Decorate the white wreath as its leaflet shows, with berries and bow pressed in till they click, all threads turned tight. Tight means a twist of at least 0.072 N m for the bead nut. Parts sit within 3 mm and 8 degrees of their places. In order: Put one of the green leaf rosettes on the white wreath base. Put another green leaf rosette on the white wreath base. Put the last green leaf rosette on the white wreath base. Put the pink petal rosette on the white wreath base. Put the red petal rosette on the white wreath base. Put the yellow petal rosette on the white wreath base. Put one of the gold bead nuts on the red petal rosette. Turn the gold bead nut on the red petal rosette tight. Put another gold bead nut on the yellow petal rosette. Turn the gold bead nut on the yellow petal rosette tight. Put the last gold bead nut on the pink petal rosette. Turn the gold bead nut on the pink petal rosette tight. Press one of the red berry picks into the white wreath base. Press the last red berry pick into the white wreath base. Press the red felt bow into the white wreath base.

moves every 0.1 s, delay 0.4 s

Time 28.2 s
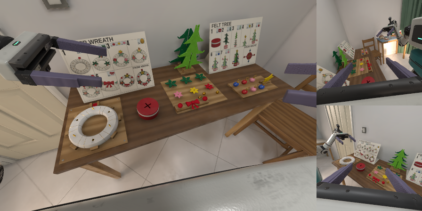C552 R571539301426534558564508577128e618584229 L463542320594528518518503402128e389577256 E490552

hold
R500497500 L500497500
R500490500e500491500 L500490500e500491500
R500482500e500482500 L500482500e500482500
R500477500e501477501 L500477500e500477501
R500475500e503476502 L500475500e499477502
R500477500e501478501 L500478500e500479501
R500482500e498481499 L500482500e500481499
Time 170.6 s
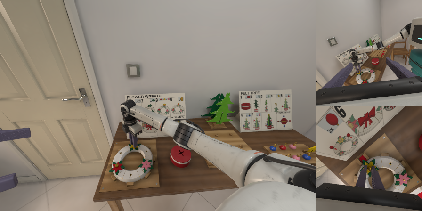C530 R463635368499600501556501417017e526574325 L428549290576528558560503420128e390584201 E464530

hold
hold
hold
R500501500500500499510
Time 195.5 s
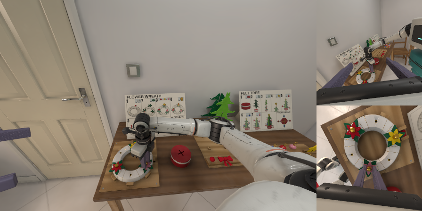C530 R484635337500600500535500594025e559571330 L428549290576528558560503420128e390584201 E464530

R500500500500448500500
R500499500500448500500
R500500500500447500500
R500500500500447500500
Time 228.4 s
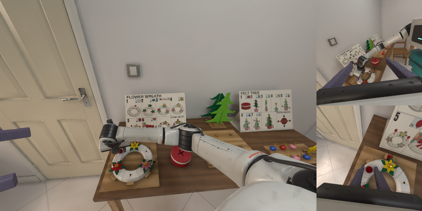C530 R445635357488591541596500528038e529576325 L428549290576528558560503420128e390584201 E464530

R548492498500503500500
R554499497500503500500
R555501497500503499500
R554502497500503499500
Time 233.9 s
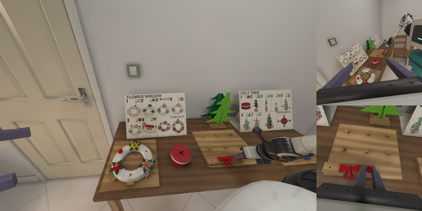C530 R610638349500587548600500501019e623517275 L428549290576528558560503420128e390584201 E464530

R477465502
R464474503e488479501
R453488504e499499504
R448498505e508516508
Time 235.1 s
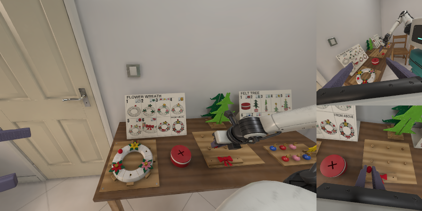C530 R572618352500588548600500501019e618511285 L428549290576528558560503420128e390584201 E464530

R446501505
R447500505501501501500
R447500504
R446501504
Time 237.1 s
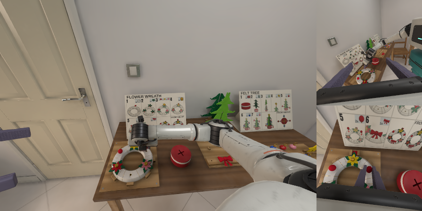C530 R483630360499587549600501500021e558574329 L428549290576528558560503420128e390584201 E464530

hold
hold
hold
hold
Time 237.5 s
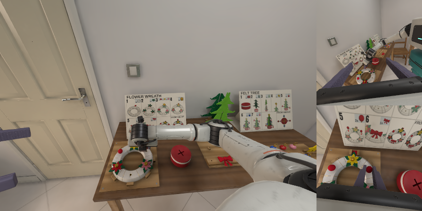C530 R483630360500587549600500500023e558574329 L428549290576528558560503420128e390584201 E464530

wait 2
R500504500
R499509499
R499510499
R499509500
R500507500
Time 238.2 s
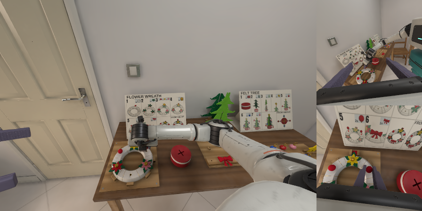C530 R483630360500587549600500500024e558574329 L428549290576528558560503420128e390584201 E464530

R500506500
hold
hold
hold
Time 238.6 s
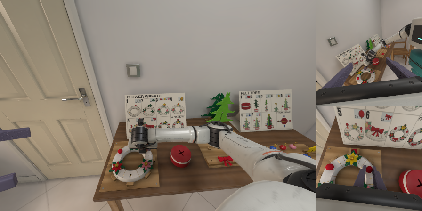C530 R482634359500587549600500500024e557576328 L428549290576528558560503420128e390584201 E464530

R500504500
R500507500
R501510500
R501512500
R501513500
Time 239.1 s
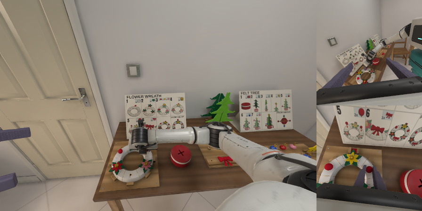C530 R482635360500587549600500500024e558576328 L428549290576528558560503420128e390584201 E464530

R500512500
R500509500
R500506500
R500503500
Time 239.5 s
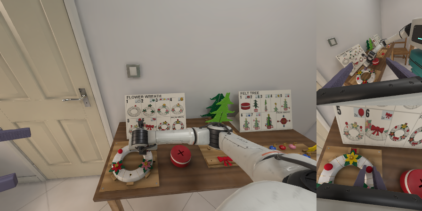C530 R482636360500587550600500500024e557577329 L428549291576528558560503420128e390584201 E464530

R500501500
R500500500
R500500500499500500500
hold
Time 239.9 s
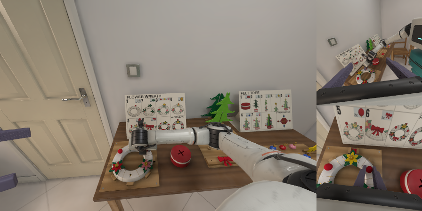C530 R482635360500587550600500500024e557577328 L428549291576528558560503420128e390584201 E464530

hold
R500500500500500500514
hold
hold
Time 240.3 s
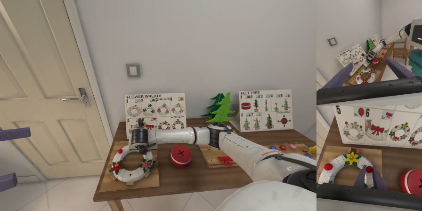C530 R482635360500587549600500500024e558577328 L428549290576528558560503420128e390584201 E464530

hold
hold
hold
hold
hold
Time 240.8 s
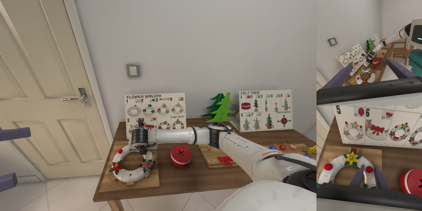C530 R482635360500587549600500500038e558577328 L428549290576528558560503420128e390584201 E464530

R500490500499499500500
R501479499498496500500
R507469499496489500500
R517466498495481499500
R532477496494478498500
R544491495493477498500
R550499494493478498500
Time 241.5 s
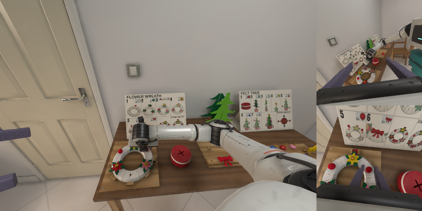C530 R483629359497588547600500505038e559575329 L428549290576528558560503420128e390584201 E464530

R552501493494479497500
R552501493494479497500
R552501494494479496500
R552501494494479496500
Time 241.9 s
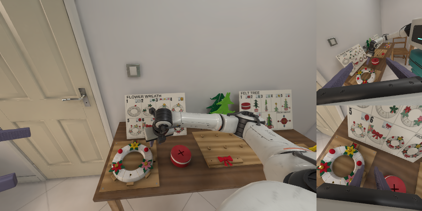C530 R498621358486592536593500538038e579564328 L428549290576528558560503420128e390584201 E464530

R552500494495479495500
R552500494496478495500
R552501494496478495500
R553501494496479494500
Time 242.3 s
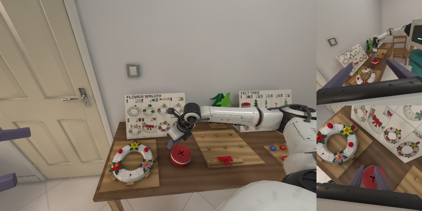C530 R521621354481596522576500565038e603551317 L428549290576528558560503420128e390584201 E464530

R553501493497479493500
R552501493497478493500e510484480
R552501494497478494500
R553500494498478494500
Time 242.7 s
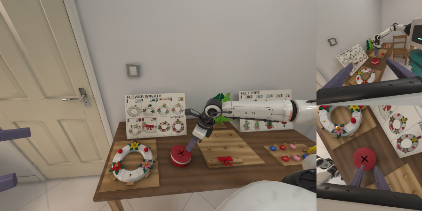C530 R545621352483598510551500586038e615537304 L428549290576528558560503420128e390584201 E464530

R553501494499478493500
R550503494500479493500
R545507495500480493500
R532516496500487495500
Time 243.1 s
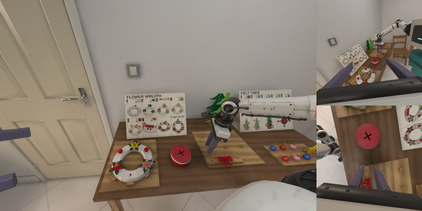C530 R568622349490599502521500598038e619528295 L428549290576528558560503420128e390584201 E464530

R517524498500494498500
R506522500500498499500
R502516500
R500508499
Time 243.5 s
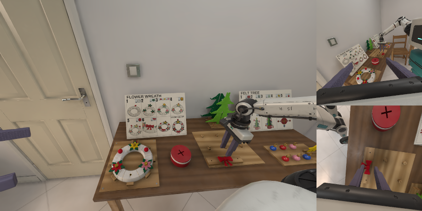C530 R589624346499600500490500600038e621522288 L428549290576528558560503420128e390584201 E464530

R500503500
hold
hold
hold
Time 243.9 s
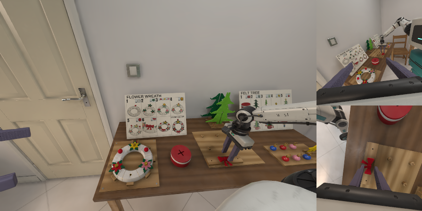C530 R591632346500600500487500599038e620523290 L428549290576528558560503420128e390584201 E464530

R500504500500502500500
R500509500500504500500
R500512501500503500500
R499511501500502500500
R499509500
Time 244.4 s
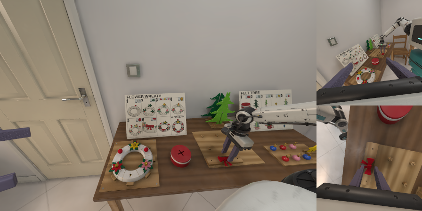C530 R591633346500600500487500599038e620524290 L428549290576528558560503420128e390584201 E464530

R500506499
hold
hold
hold
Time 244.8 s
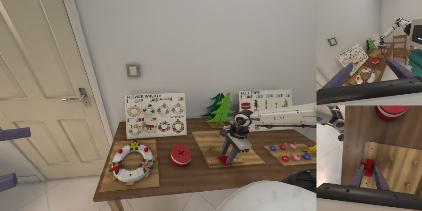C530 R591638346500600500492500600038e620526293 L428549290576528558560503420128e390584201 E464530

R500500501500500500462
hold
hold
hold
hold
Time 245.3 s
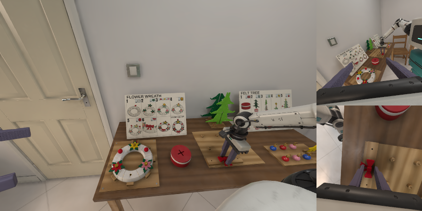C530 R591639346500600500492500600038e619526293 L428549290576528558560503420128e390584201 E464530

hold
R500497500
R500491500e503497493
R500479500e504494489
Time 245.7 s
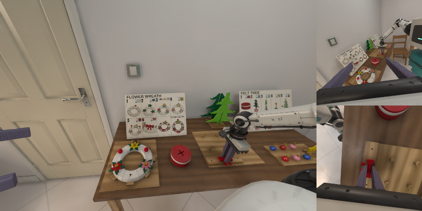C530 R591638346500600500492500600016e619526293 L428549290576528558560503420128e390584201 E464530

R501469499e504490486
R493464498e503490487
R479464497e502494492
R465473494e500500501
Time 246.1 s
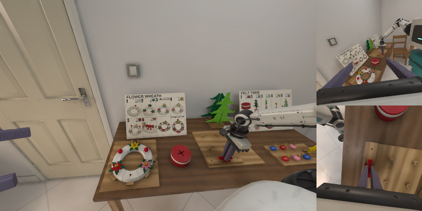C530 R591635346500600500492500600009e620525292 L428549290576528558560503420128e390584201 E464530

R454488492e497508512
R448498491
R447501491
R447501491
